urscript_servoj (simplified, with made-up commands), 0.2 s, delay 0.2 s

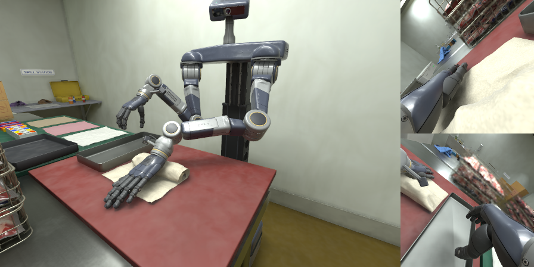R joints -35 31 51 120 -7 -94 -26, 491 -230 990, 18 0 -98, 98 2 18, 76, tips 15 1 124, 21 92 125, 4 92 125, -13 92 121, -28 94 107. L joints 8 53 -71 58 3 -55 63, 680 42 843, 26 6 -96, -97 -2 -26, 29, tips 55 -104 74, 27 -143 97, 4 -153 102, -18 -144 98, -40 -123 85. Torso joints 594. Base. Camera 950 473 1206, -77 -56 -31, -58 81 0
right: servoj([-0.6068, 0.5383, 0.8887, 2.0965, -0.1237, -1.6460, -0.4605])
right: rq_move(54)
right: set_thumb([0.015, 0.001, 0.124])
right: set_index([0.021, 0.092, 0.125])
right: set_middle([0.004, 0.092, 0.125])
right: set_ring([-0.013, 0.092, 0.121])
right: set_little([-0.028, 0.094, 0.107])
left: servoj([0.1474, 0.9325, -1.2340, 1.0066, 0.0437, -0.9652, 1.1022])
left: rq_move(177)
left: set_thumb([0.055, -0.104, 0.074])
left: set_index([0.027, -0.143, 0.097])
left: set_middle([0.004, -0.153, 0.102])
left: set_ring([-0.018, -0.144, 0.098])
left: set_little([-0.040, -0.123, 0.085])
set_torso([0.594])
set_base([0.000, 0.000, 0.0000])

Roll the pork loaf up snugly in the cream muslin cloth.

right: servoj([-0.6063, 0.5385, 0.8889, 2.0969, -0.1231, -1.6469, -0.4609])
right: rq_move(55)
right: set_thumb([0.015, 0.002, 0.124])
right: set_ring([-0.013, 0.093, 0.121])
right: set_little([-0.027, 0.094, 0.107])
left: servoj([0.1984, 0.9411, -1.2113, 1.1753, 0.0969, -1.1107, 1.0339])
left: set_thumb([0.056, -0.104, 0.074])
left: set_ring([-0.018, -0.145, 0.098])
